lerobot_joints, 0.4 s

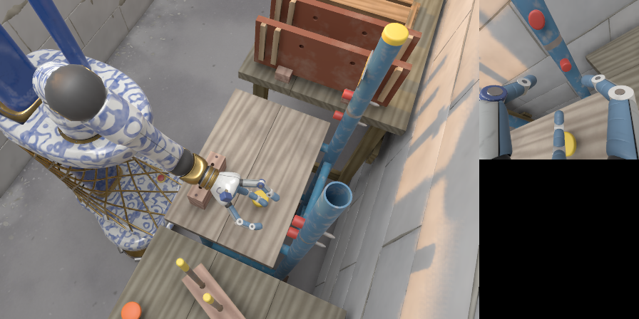R joints 24 43 22 127 -5 -58 137, 647 -21 989, 95 3 -32, -26 -49 -83, 80, tips 0 -48 146, 41 24 147, -41 24 147. Torso joints 587. Base. Camera 714 -296 1869, -19 38 -90, 90 43 -1
{"j1.pos": 24.1, "j2.pos": 43.3, "j3.pos": 21.7, "j4.pos": 127.2, "j5.pos": -4.9, "j6.pos": -58.2, "j7.pos": 136.7, "grip.pos": 56, "thumb_x.pos": 0.0, "thumb_y.pos": -48.1, "thumb_z.pos": 146.4, "index_x.pos": 41.4, "index_y.pos": 24.0, "index_z.pos": 146.7, "middle_x.pos": -41.5, "middle_y.pos": 23.9, "middle_z.pos": 147.0, "t1.pos": 587.3, "forward.pos": 0.0, "left.pos": 0.0, "turn_left.pos": 0.0}

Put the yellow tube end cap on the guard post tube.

{"j1.pos": 26.1, "j2.pos": 45.0, "j3.pos": 26.6, "j4.pos": 129.4, "j5.pos": -1.9, "j6.pos": -50.6, "j7.pos": 145.0, "grip.pos": 56, "thumb_x.pos": 0.0, "thumb_y.pos": -47.8, "thumb_z.pos": 146.6, "index_x.pos": 41.7, "index_y.pos": 24.2, "index_z.pos": 146.7, "middle_x.pos": -41.8, "middle_y.pos": 24.0, "middle_z.pos": 147.1, "t1.pos": 587.3, "forward.pos": 0.0, "left.pos": 0.2, "turn_left.pos": 0.0}
